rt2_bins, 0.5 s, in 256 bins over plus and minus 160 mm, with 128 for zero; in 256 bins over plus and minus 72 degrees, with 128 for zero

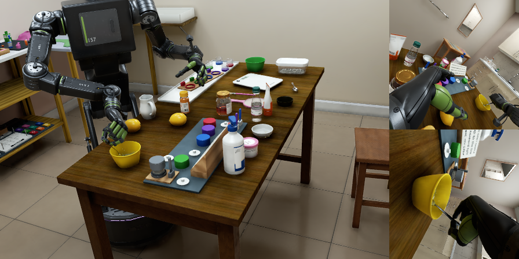R 599 -95 848, 51 -68 -53, 79 61 -1, 0, tips 18 36 106, 19 54 108, 6 44 68, -10 41 60, -21 39 55. L 328 308 944, 55 -80 -26, -82 -57 1, 96, tips 15 10 124, 21 -103 125, 4 -104 125, -12 -104 122, -28 -101 104. Base. Camera 1904 -154 1514, -86 25 -45, 32 94 -9

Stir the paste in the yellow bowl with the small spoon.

0 139 152 127 128 128 128 255 128 128 128 128 128 128 128 128 128 128 128 128 128 128 128 129 129 128 128 128 128 0 128 128 128 128 128 128 128 128 128 128 128 128 128 128 128 128 128 128
